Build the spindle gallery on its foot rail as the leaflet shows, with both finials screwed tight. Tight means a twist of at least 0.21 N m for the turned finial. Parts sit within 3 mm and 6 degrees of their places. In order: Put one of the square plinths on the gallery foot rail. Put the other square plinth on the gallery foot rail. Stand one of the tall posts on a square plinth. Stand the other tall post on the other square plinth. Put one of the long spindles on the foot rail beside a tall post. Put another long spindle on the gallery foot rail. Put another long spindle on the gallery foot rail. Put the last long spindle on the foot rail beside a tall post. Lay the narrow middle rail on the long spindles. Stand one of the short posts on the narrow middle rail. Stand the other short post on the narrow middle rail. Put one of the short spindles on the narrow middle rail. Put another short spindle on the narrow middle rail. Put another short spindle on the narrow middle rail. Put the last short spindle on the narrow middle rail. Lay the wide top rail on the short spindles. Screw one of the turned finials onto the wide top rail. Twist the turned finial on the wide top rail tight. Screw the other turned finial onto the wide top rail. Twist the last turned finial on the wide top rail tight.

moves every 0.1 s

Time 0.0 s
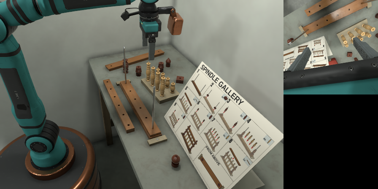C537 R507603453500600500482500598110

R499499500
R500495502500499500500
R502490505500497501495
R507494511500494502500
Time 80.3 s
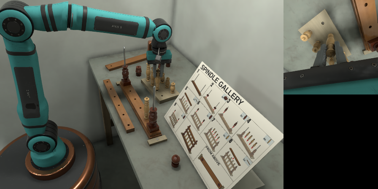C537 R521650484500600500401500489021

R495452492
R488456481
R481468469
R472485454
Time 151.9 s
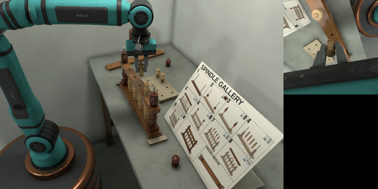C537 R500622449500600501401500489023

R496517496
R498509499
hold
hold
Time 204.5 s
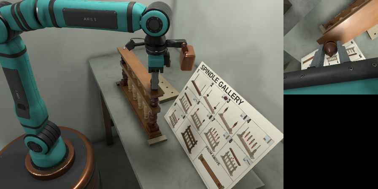C537 R512615415500600500512500599031

R499499500500572500500
R499499500500572500500
R499499500500572500500
R499499500500572500500
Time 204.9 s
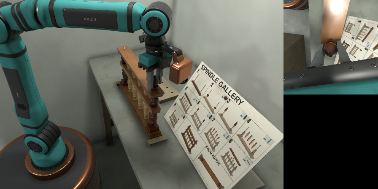C537 R512615415500600500580500559031

R499499500500572500500
R499499500500572500500
R499499500500572500500
R499499500500572500500
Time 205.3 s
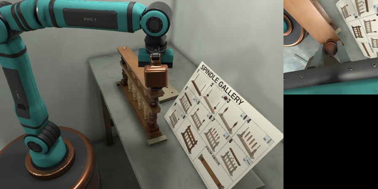C537 R512615415500600500598500482031

R499499500500567500500
R499499500500554500500
R499499500500540500500
R499499500500530500500
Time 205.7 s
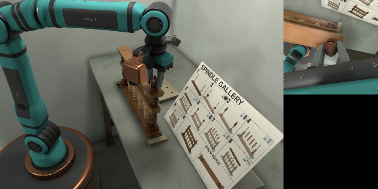C537 R512615415500600500572500430031

R499499500500526500500
R499499500500525500500
R499499500500524500500
R499499500500524500500
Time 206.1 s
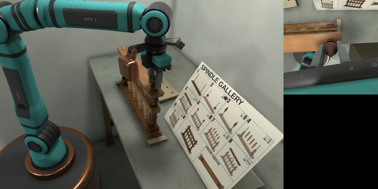C537 R512615415500600500549500413031

R499499500500524500500
R499499500500524500500
R499499500500524500500
R499499500500524500500
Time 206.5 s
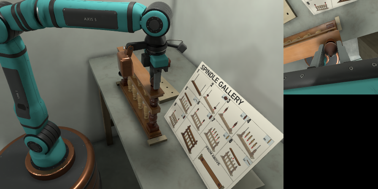C537 R512615415500600500524500403031

R499499500500524500500
R499499500500522500500
R499499500500515500500
hold
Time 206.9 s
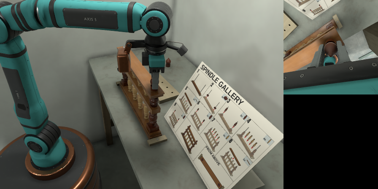C537 R512615415500600500502500400031

hold
hold
hold
R499499500500500500515
R499499500500500500511
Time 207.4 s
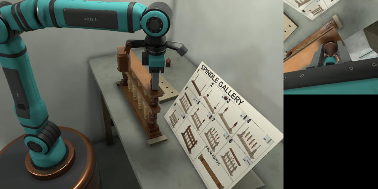C537 R512616415500600500501500400045

hold
hold
R498499501500494500500
R498499501500473500500
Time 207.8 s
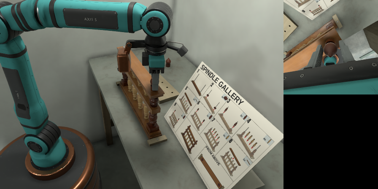C537 R512616415500600500502500400042

R499499500500452500500
R499498500500437500500
R499498500500431500500
R499498501500429500500
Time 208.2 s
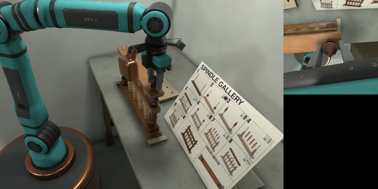C537 R512616415500600500558500419042

R499499501500428500500
R499499501500428499500
R498499501500428499500
R498499501500428499500
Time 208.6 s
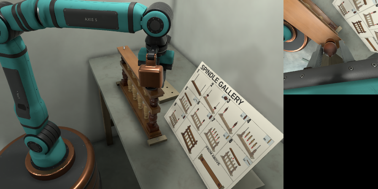C537 R512616415500600500599500486042

R498499501500428500500
R499499500500428500500
R499499500500428500500
R499498500500429499500
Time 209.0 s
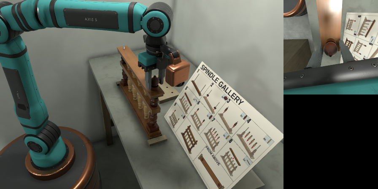C537 R512616415500600500578500563042

R499498501500429499500
R499498501500428499500
R499499501500428500500
R499499500500428500500
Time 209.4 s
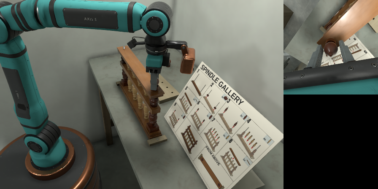C537 R512615415500600500509500600042

R499499500500428500500
R499499500501428500500
R498499501501428500500
R499499501500428500500
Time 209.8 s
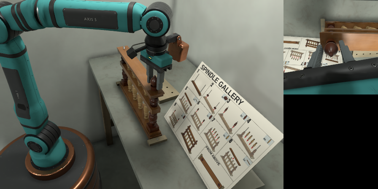C537 R512616415500600500434500575042

R499499501500428500500
R499499500500429500500
R499499500500429500500
R499499500500428500500
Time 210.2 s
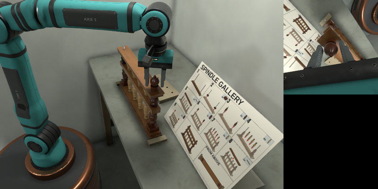C537 R512616415501600500400501504042

R499498501500428500500
R499498501500428501500
R499499501500429501500
R499499500500442500500
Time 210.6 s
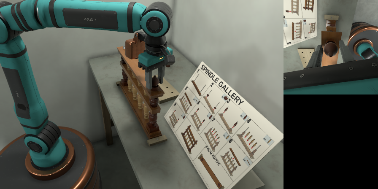C537 R512615415500600500422500438042

R499499500500464500500
hold
hold
hold
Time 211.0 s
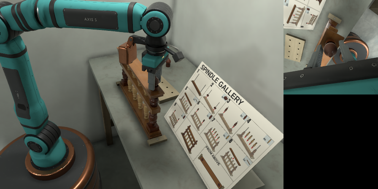C537 R512616415500600500454500411042

hold
R498499501500500500460
R498499501500500500460
R498499501500500500460
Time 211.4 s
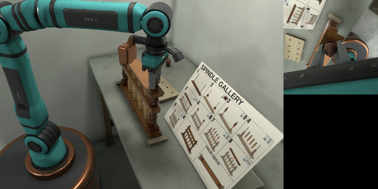C537 R512616415500600500454500411032

hold
R498498500500505500500
R498498500500525500500
R498499500499546500500
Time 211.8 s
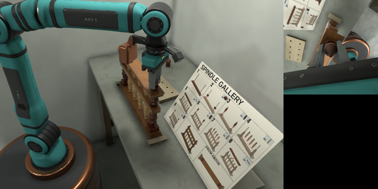C537 R512616415500600500448500415031

R498499500499562500500
R499499500500569500500
R499499500500572500500
R499499501500572500500
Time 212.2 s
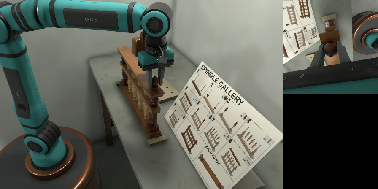C537 R512616415500600500404500471031

R499499501500572500500
R499499501500572500500
R499499500500572500500
R499499500500572500500
